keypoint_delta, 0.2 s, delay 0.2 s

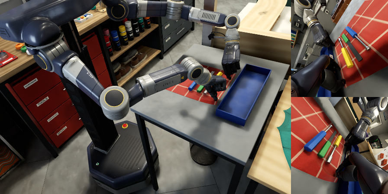R 218 670 677, 23 95 -22, 68 0 73, 0, tips 10 43 125, 17 49 125, 7 45 63, -10 42 56, -22 42 51. L 326 670 820, 27 95 -17, 51 0 86, 17, tips 15 -26 124, 15 -71 125, 6 -44 74, -9 -40 66, -21 -39 58. Base. Camera 691, -9 68 73, 99 13 0

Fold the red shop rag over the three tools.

R499493501t506509497i501493497m500499501r500501500l500500500 L503494504503500505498500497t500501500i500501500m500500500r500500500l500500500 B500500500
